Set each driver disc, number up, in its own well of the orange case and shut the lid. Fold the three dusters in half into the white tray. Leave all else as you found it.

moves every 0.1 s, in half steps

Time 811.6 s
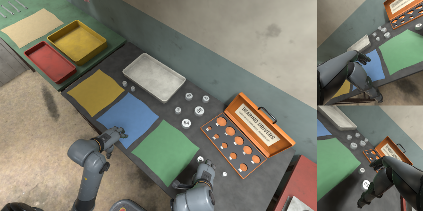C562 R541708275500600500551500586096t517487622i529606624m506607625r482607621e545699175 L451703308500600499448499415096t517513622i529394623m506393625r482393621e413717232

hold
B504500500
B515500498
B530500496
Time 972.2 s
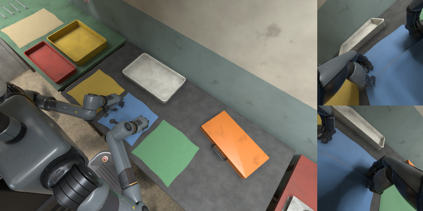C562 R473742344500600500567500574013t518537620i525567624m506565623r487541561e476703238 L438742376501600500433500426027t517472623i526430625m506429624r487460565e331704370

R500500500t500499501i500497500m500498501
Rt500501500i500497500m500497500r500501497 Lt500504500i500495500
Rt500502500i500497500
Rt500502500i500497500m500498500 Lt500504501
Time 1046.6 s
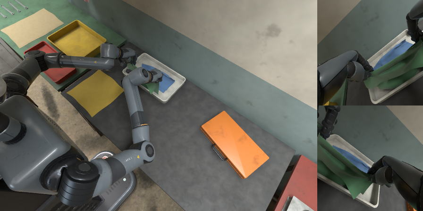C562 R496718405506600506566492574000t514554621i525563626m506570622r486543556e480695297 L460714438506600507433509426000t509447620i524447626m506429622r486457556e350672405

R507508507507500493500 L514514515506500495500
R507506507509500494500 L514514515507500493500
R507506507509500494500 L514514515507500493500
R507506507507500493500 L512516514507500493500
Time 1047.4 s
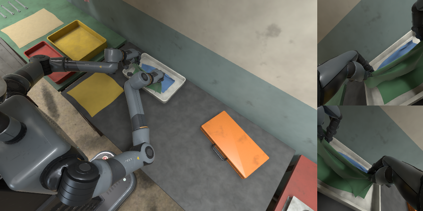C562 R498721408513598515565480573000t514554621i525563626m506570622r486543556e480696295 L465720444514598516434521427000t509447620i524447626m506429622r486457556e353677403

hold
hold
hold
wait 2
R504500501 L498502496496500502500
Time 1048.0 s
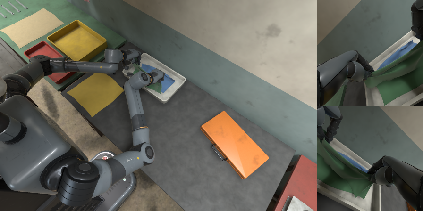C562 R499721408514598515565480573000t514554621i525563626m506570622r486543556e480696295 L465720444514598516434521427000t509447620i524447626m506429622r486457556e353677403

R506502502500502500500 L494504491492500504500
R505502504499502502500 L493506490493500507500
R504502505 L493508490493500507500
R505504506498500503500 L494510491491500509500
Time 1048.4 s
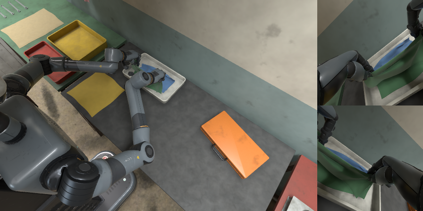C562 R500721409513598514566481573000t514554621i525563626m506570622r486543556e480696296 L464722441509599510434513426000t509447620i524447626m506429622r486457556e353676403

R508506506 L494510491491500509500
R507506507497500500500 L496512492493500507500
R507508507497500500500 L499512494493500507500
R507508507498500503500 L498514496494500505500
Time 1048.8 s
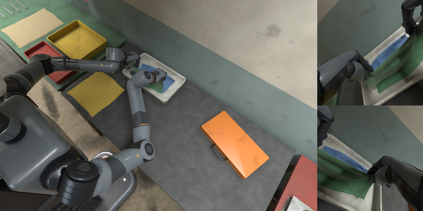C562 R501723411511599512566483573000t514554621i525563626m506570622r486543556e480694298 L463725440504600504433505426000t509447620i524447626m506429622r486457556e355676404

R509508509 L498514496494500505500
R509508509499500502500 L500514497495498504500
R507508507 L501512498496498502500
R505508506 L498512499498500503500e503496502
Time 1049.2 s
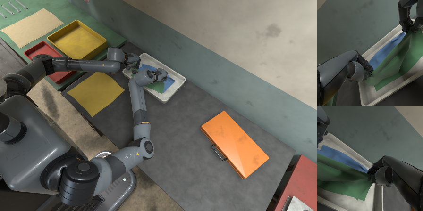C562 R503725413510599511567485573000t514554621i525563626m506570622r486543556e480693300 L463728439501600500434501425000t509447620i524447626m506429622r486457556e356676404

R503506507499500502500 L498510499
R502504504 L500506500
hold
hold
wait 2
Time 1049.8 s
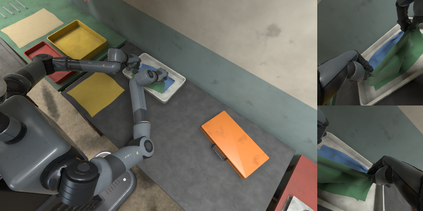C562 R503726413509599511567486573000t514554621i525563626m506570622r486543556e479693301 L463729439500600500433500425000t509447620i524447626m506429622r486457556e357676404

R498500499498498499500 L495498494497500500500
L491498489
R497498500 L490498490499502502500
R499500502 L491500491
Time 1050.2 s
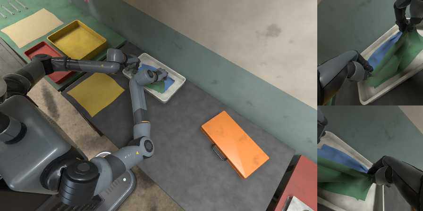C562 R503726413509599510566486574000t514554621i525563626m506570622r486543556e479693301 L461729437500600499433499426000t509447620i524447626m506429622r486457556e355676404

R500502503499500502500 L496508495499500502500
R502504504 L500514500
R504506505497500500500 L502512504
R505508506497500500500 L505508506
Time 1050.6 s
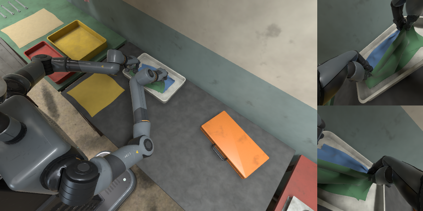C562 R503727414509599509566488574000t514554621i525563626m506570622r486543556e479692302 L461731437499600498433498426000t509447620i524447626m506429622r486457556e355676404

R508508506 L507504510
R508506506499500502500 L512502514
R508506506e508488506 L514502515
R508508506e513486507 L513504517
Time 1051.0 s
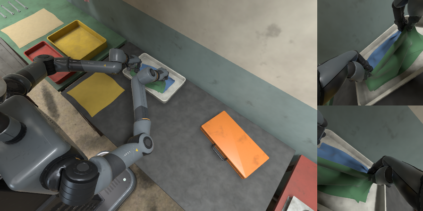C562 R505728416508599508566489574000t514554621i525563626m506570622r486543556e479690304 L463732440499600498433498426000t509447620i524447626m506429622r486457556e358677404

R508510506499500502500e510486507 L513504517
R507510507e506488509 L512504514
R507510507e503490510 L509504514501500498500
R507510507 L508506513
